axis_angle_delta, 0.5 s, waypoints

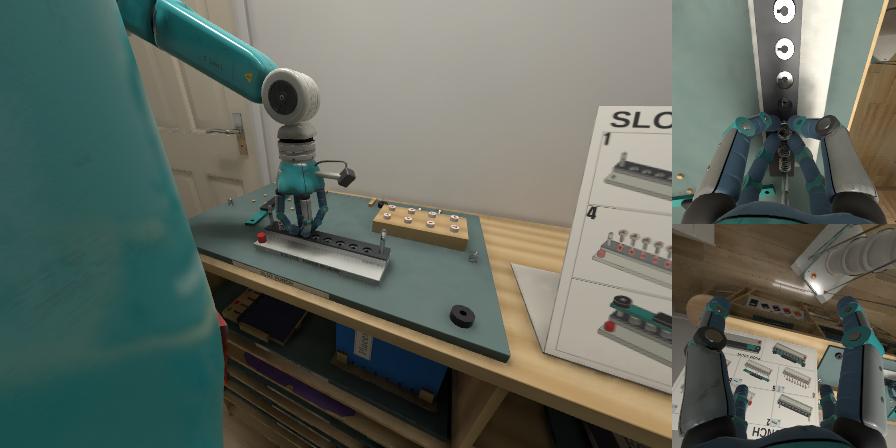R 383 -168 317, 0 0 -100, 0 100 0, 126, tips 0 -73 123, 72 0 123, 0 72 123, -72 0 123. L 293 416 62, 1 0 -100, -26 -96 0, 15, tips 0 15 123, 14 0 123, 0 -14 123, -14 0 123. Base. Head 55 28. Camera 129 75 267, 51 72 -47, 82 -57 0

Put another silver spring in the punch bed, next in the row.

left position: 0.0 0.0 0.1; gripper: 2.4; thumb: 0.0 0.4 0.0; index: 0.5 0.0 0.0; middle: 0.0 -0.5 0.0; ring: -0.4 0.0 0.0
base: 0.0 0.0 0.0
head: -0.1 0.0
